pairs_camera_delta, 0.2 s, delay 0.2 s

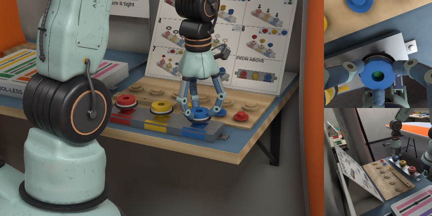R 86 4 1262, 4 91 40, 21 39 -90, 41, tips 0 -29 146, 23 16 146, -24 15 147. Camera 1431, -4 -91 -41

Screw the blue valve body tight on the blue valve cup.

position x=+0 y=-2 z=-1 rotation rx=-0.6 ry=-11.6 rz=-5.2 grip=+15 thumb thumb_x=+0 thumb_y=-7 thumb_z=+1 index index_x=+7 index_y=+3 index_z=+0 middle middle_x=-6 middle_y=+6 middle_z=+0
